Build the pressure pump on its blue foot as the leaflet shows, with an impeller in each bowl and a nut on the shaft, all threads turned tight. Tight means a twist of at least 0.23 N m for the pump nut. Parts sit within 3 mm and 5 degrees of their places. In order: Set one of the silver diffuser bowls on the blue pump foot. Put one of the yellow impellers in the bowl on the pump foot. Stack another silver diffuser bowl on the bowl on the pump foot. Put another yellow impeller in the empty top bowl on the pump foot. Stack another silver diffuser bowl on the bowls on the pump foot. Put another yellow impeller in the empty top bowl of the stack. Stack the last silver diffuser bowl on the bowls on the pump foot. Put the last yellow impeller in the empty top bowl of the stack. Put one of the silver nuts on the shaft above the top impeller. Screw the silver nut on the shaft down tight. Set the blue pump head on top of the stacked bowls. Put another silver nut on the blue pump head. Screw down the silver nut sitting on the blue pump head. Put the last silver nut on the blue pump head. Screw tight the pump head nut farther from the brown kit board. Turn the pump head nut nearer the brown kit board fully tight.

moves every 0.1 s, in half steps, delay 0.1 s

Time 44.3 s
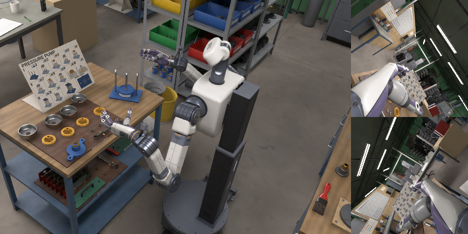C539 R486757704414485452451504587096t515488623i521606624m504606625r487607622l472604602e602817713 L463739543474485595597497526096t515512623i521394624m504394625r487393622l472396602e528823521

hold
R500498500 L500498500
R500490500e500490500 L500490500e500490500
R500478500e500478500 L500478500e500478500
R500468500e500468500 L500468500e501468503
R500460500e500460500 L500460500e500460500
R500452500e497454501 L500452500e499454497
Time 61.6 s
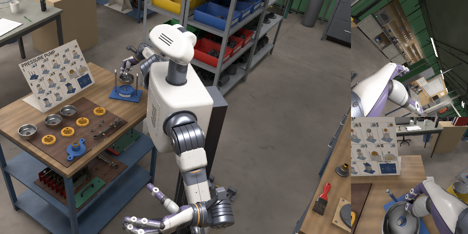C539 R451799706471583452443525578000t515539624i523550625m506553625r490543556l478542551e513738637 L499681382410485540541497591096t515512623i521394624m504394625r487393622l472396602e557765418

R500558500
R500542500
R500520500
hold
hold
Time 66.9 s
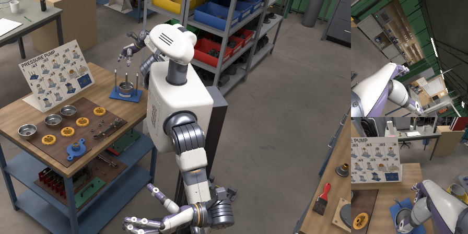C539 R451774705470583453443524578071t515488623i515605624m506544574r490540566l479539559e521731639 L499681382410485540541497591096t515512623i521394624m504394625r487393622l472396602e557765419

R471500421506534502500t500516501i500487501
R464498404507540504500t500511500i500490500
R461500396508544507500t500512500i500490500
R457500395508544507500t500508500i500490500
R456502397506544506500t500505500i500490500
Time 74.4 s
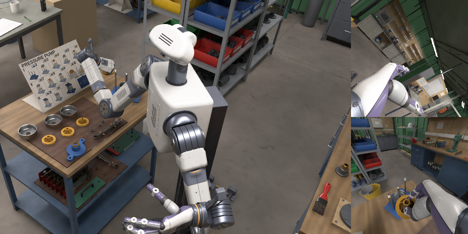C539 R435766672496582557600500507007t515531624i516560625m506544563r490543556l478542551e451763578 L499681382410485540541497591096t515512623i521394624m504394625r487393622l472396602e557765419

R572506581503522499500
R571508578500520500500
R567514571500518500500
R555524556500514500500
R536534537
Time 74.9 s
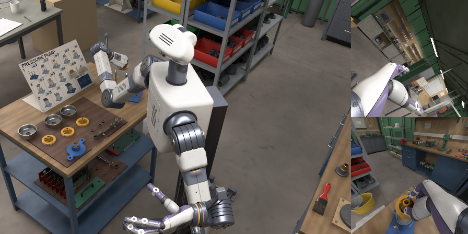C539 R454769691507582557599499489007t516531624i516560625m506545563r490543556l478542551e452759592 L499681382410485540541497591096t515512623i521394624m504394625r487393622l472396602e557765418

R519530519
R508516507
hold
hold
hold
R499514497499504502500
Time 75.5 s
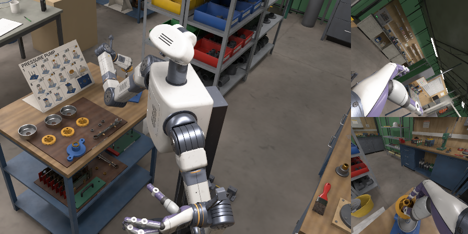C539 R458774695508582557599499488007t516531624i516560625m506545563r490543556l478542551e455759596 L499681382410485540541497591096t515512623i521394624m504394625r487393622l472396602e557765418

R497528497499508504500
R497532497
R498528499499504502500
R499526497
R500524500
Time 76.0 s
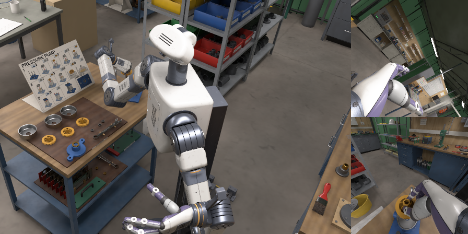C539 R457780694509582556599501483007t516531624i516560625m506545563r490543556l478542551e454759595 L499681382410485540541497591096t515512623i521394624m504394625r487393622l472396602e557765418

R500524500
R500528500
R500544500
R498562499
R498574499
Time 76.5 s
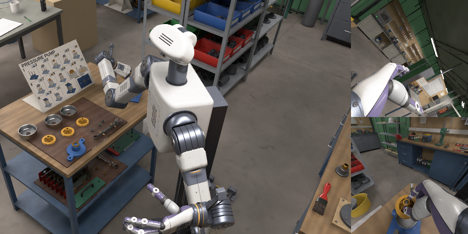C539 R457789694509582556599501483007t516531624i516560625m506545563r490543556l478542551e456761595 L499681382410485540541497591096t515512623i521394624m504394625r487393622l472396602e557765418

R498578499
R500574500
R498566499
R498550499
R500532500
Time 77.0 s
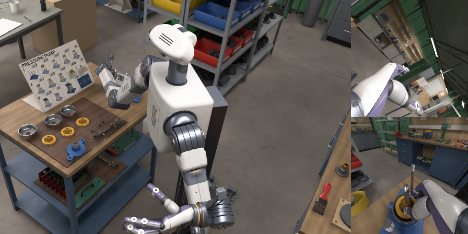C539 R457807694509582556599501483007t516531624i516560625m506545563r490543556l478542551e459762595 L499681382410485540541497591096t515512623i521394624m504394625r487393622l472396602e557765418

R500516500
hold
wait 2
Rt501508498i501492498
Rt500501500i500500501
Rt500498500i500502500
